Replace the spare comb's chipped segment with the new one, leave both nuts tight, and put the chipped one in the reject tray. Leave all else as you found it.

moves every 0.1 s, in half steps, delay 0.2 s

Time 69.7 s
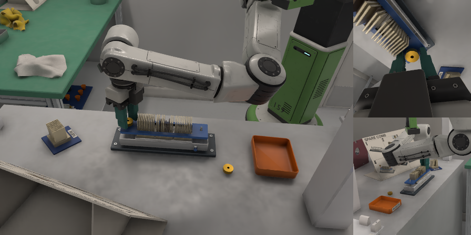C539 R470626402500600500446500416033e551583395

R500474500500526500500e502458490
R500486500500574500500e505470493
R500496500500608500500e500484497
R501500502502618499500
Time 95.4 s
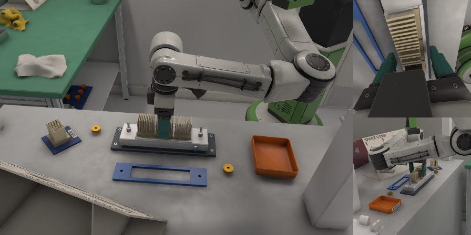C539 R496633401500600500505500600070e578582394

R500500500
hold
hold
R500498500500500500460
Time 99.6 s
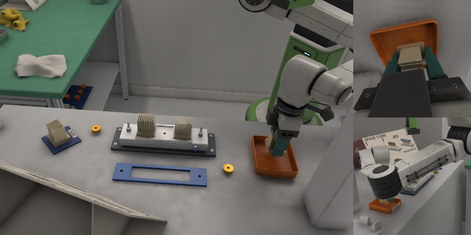C539 R574638390500600500509500600049e642580436

R500524500500500500500
R500510500
hold
hold
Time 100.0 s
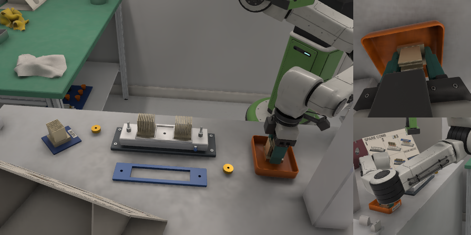C539 R574644390500600500508500600049e642583437

R498500501500500500511
hold
hold
hold
hold
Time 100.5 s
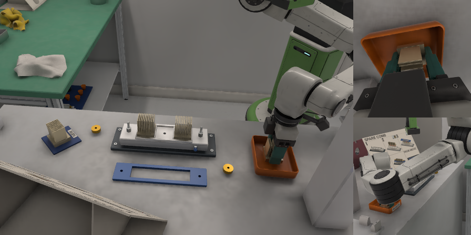C539 R573644390500600500508500600059e642583437

hold
R502492499
R502480499
R500458500
R498434501e506460492
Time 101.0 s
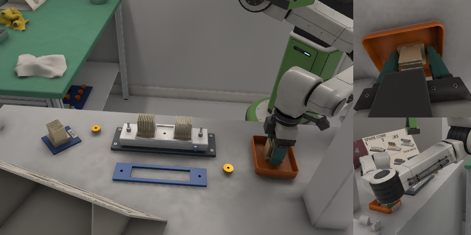C539 R574641390500600500508500600060e642582437

R496426501e501456486
R486436502500502500500e497462481
R460452502501506502500
R430462504500510500500
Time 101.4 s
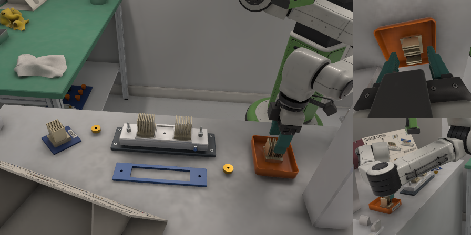C539 R572629390500600500509500600060e642574434

R406470506500514500500
R396478507500514500500
R392484505500514500500e423488418
R390488506500516500500e416490422
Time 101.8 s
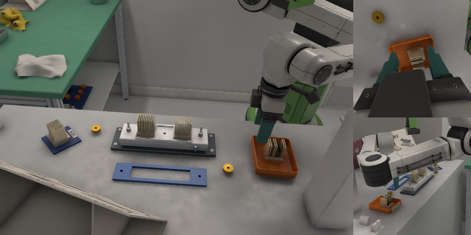C539 R552622392500600500519500598060e632572420

R389488508500516500500e413490427
R389490508501514502500e405494434
R390490506500514500500e399490439
R390490506500516500500e395504447
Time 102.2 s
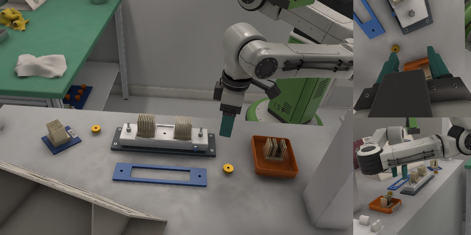C539 R531620393500600500528500596060e613569404

R389492508498516501500e390522457
R389494508500516503500e389520465
R390496506498516501500
R390496506500514500500
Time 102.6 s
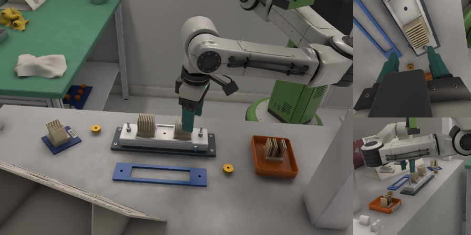C539 R505618394500600500540500592060e590572395

R389498508500514500500
R387500506498516501500
R389502505498516501500
R390504506498514501500e396486504
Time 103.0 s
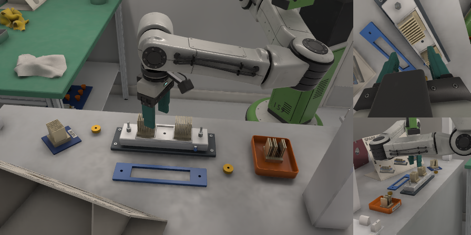C539 R482618396501600500550499587060e566571391

R390506506498514501500
R392510505498516501500
R389514505500516503500
R390516506500516503500
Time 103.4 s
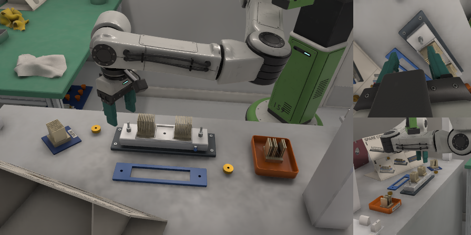C539 R459620397501600500559499581060e543569393

R392516505498514501500
R392518505498514501500e394490548
R393516504498514501500e396488556
R399516504498514501500e398488565
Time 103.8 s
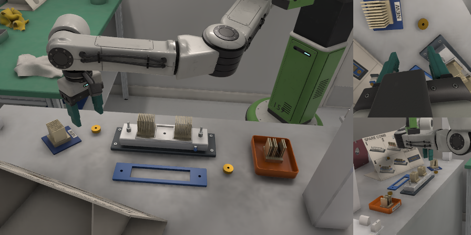C539 R436623399501600501567499574060e521568402

R416512503498512501500
R440508501498508501500
R469504497498504501500
R487502498
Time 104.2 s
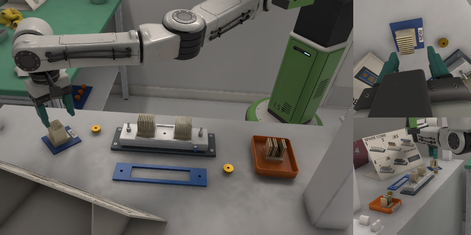C539 R421625400501600501573499569060e502566415

hold
hold
hold
hold
